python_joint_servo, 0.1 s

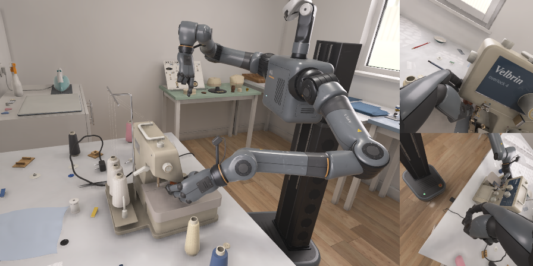R joints 83 52 -53 108 97 -101 -30, 521 -89 1073, 22 -52 -83, -16 82 -55, 0, tips 35 77 95, 30 110 121, 6 40 65, -13 38 60. L joints -15 61 -2 113 44 -30 96, 572 397 864, 52 -68 -52, -70 -69 20, 6, tips 15 -30 123, 25 -60 125, 6 -45 64, -14 -43 57. Torso joints 594. Base. Camera 605 1051 1312, -14 -91 -38, -99 12 6
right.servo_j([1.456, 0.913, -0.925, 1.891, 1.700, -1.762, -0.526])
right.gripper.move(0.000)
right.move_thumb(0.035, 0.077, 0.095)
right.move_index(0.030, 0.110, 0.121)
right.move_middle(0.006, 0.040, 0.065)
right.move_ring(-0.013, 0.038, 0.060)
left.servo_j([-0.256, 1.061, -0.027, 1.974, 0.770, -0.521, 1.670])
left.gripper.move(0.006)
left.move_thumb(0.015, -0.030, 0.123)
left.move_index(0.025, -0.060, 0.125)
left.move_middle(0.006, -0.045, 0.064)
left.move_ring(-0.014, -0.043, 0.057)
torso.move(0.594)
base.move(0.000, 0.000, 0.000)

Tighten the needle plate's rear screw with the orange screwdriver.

right.servo_j([1.455, 0.914, -0.926, 1.892, 1.700, -1.761, -0.527])
right.move_thumb(0.035, 0.077, 0.094)
right.move_index(0.029, 0.110, 0.121)
left.servo_j([-0.248, 0.845, -0.001, 2.020, 0.433, -0.680, 1.849])
left.gripper.move(0.000)
left.move_thumb(0.021, -0.052, 0.116)
left.move_index(0.023, -0.036, 0.115)
left.move_ring(-0.013, -0.043, 0.057)
